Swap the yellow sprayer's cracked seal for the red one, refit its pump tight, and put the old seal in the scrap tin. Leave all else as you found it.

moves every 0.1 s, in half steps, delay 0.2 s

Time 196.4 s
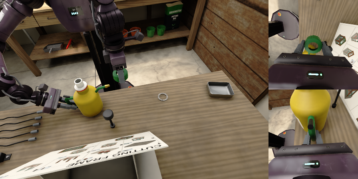C550 R422640346578561511514500401016e326582399 L479599352501600500529500404058e531509404

L418480494500426500500e433486474
L418480496500426500500e433490474
L418480494500426500500e433494476
L422484494500428502500e432496480
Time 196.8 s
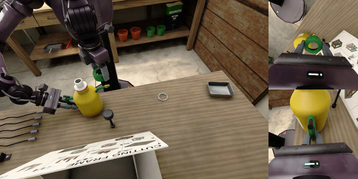C550 R422640346578561511514500401016e326582399 L460595350501600500575500434058e517506398

L426486496500432502500e436504482
L438496496500444500500e448514481
L458516499500460500500
L478530499498476502500
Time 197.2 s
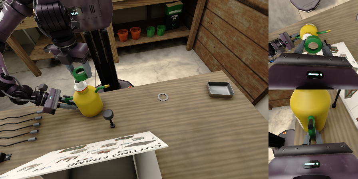C550 R421640346578561511514500401016e326582399 L443592349500600500598500481058e503504394

L492536502498490502500
L500536502
L502534502500500500500
L502522504
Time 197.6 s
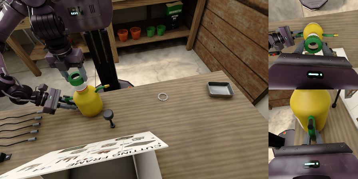C550 R421640346578561511514500401016e326582399 L438599348500600500600500497058e498509390

L502508504
hold
L502498502
hold
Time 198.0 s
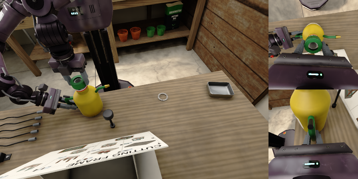C550 R421640346578561511514500401016e326582399 L438603348500600500600500497058e498512389

L502500504
L500506504
L500510504
L502514504
L502518502
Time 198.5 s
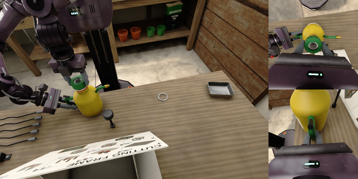C550 R421640346578561511514500401016e326582399 L438604348500600500600500497058e498513388

L502518502
L502512502500524500500e490498500
L502506504500566500500e484480508
L500502504498596500500
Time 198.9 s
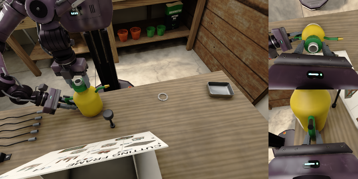C550 R421640346578561511514500401016e326582399 L438608348500600500600500494058e498515388

L500502502500606500500
L500504502500608500500e478476511
L500504504498608500500
L500504504498608500500
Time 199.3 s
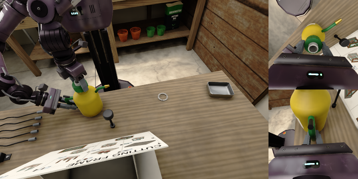C550 R421640346578561511514500401016e326582399 L438608348500600500572500431058e495510390

L500504504500606500500e476476513
L500504504500606500500
L500504504500608500500
L500504504500608500500
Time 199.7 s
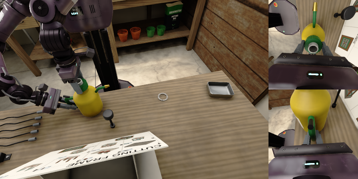C550 R421640346578562511514500401016e326582399 L438608348500600500500500400058e491504393

L500504504500608502500e492498502
L500504504500608502500e500506496
L500504504500608502500e498504496
L500504504500606502500e498504496
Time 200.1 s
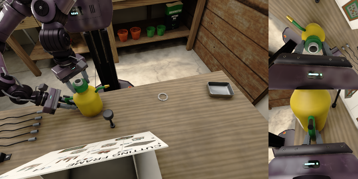C550 R421640346578562511514500401016e326582399 L438608348500600500427500431058e488500395

L500504504500606502500e500506496
L500504506500608502500e500506496
L502504506500608502500e502508494
L502504504500606502500e500508494
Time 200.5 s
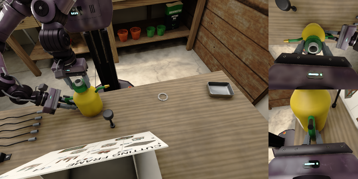C550 R421640346578561511514500401016e326582399 L438608348500600500400500505058e487500395

L502504504500608502500e500506496
L502504504500608502500e500508496
L502504504500606502500e500506496
L502504504500606500500e496504496
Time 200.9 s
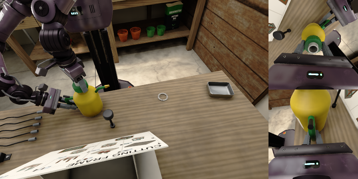C550 R421640346578561511514500401016e326582399 L438608348500600500435501576058e488500395

L502504504500608500500e496506496
L502504504502608500500e498506496
L502504504502608500500e500508494
L502504504500606500500e498508494
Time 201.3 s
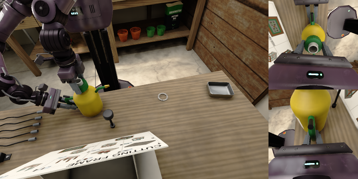C550 R421640346578561511514500401016e326582399 L438608348500600499510501599058e488500396

L502504504500606500500e494504498
L502504504502584500500
L502504504500540500500
hold
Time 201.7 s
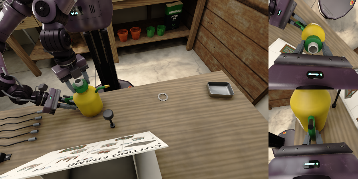C550 R421640346578561511514500401016e326582399 L438609348500600500577500563058e488500395

L502504504502502500500
hold
hold
L502498502500500500500
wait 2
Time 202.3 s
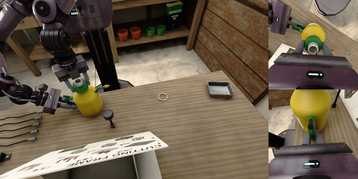C550 R421640346578561511514500401016e326582399 L438609348500600500583500555058e487499396

hold
L502498504500500500513
hold
hold
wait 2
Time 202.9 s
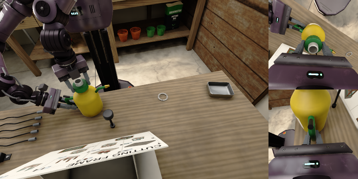C550 R421640346578561511514500401016e326582399 L438609348500600500583500555058e487499396

L500500502
L500500502500482500500
L502502504500440500500
L502502504500404500500
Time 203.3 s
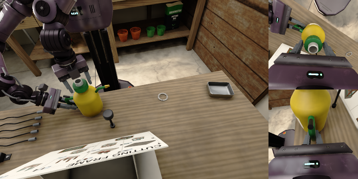C550 R421640346578561511514500401016e326582399 L438608348500600500583500555071e487499396

L504502502500392500500
L502500502500390500500
L502498502500390500500
L502498502500390500500
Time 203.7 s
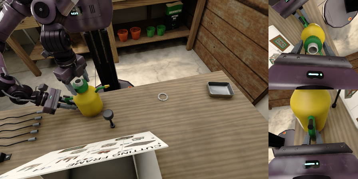C550 R421640346578561511514500401016e326582399 L438609348500600500535500594071e491504393

L502500502500390500500
L502500502500390500500
L502498504500390500500
L502498502500390500500
